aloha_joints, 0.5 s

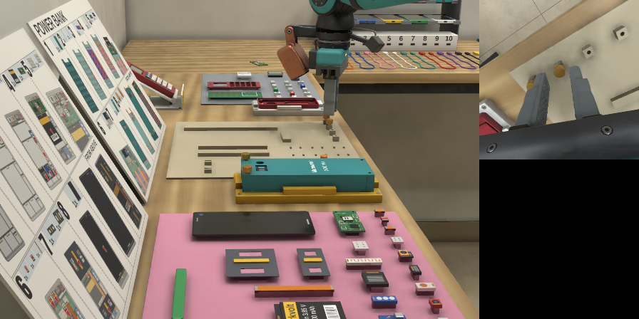R joints 42 25 77 0 79 -37, 689 -556 869, 0 1 -100, 8 100 1, 24. Camera 605 818 1208, 18 -93 -31, -98 -19 1
[0.726, 0.431, 1.338, 0.004, 1.372, -0.643, 0.22]

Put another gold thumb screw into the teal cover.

[0.726, 0.434, 1.367, 0.005, 1.339, -0.643, 0.22]
